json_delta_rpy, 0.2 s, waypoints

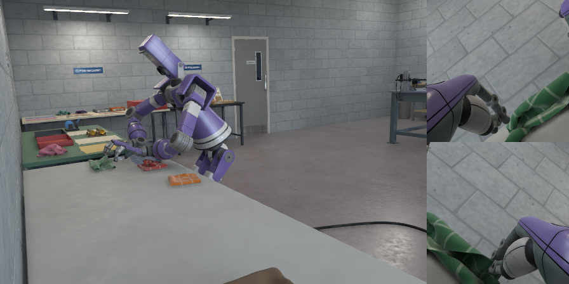R 505 -156 843, 81 0 -58, 58 8 81, 0, tips 17 42 125, 23 50 126, 7 48 125, -13 47 122. L 494 43 843, 82 -1 -57, -57 8 -82, 0, tips 14 -55 120, 27 -49 125, 4 -44 119, -13 -51 122. Base. Camera 905 1916 1257, -47 -86 -18, -87 48 -5

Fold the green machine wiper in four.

{"right": {"position": {"x": 7.6, "y": 1.1, "z": 14.4}, "rotation": {"roll": 0.0, "pitch": 2.5, "yaw": 0.5}, "thumb": {"thumb_x": 3.1, "thumb_y": 35.5, "thumb_z": -19.3}, "index": {"index_x": -4.6, "index_y": -22.0, "index_z": -10.9}, "middle": {"middle_x": -2.3, "middle_y": -8.0, "middle_z": -4.8}, "ring": {"ring_x": 0.0, "ring_y": 0.8, "ring_z": 0.0}}, "left": {"position": {"x": -4.3, "y": 4.4, "z": 4.7}, "rotation": {"roll": -2.5, "pitch": 1.5, "yaw": -1.0}, "grip": 0.04, "thumb": {"thumb_x": -5.0, "thumb_y": 19.0, "thumb_z": 4.0}, "index": {"index_x": 0.0, "index_y": -9.0, "index_z": 1.0}, "middle": {"middle_x": -3.0, "middle_y": -14.0, "middle_z": 5.0}, "ring": {"ring_x": 0.0, "ring_y": -3.0, "ring_z": -1.0}}}
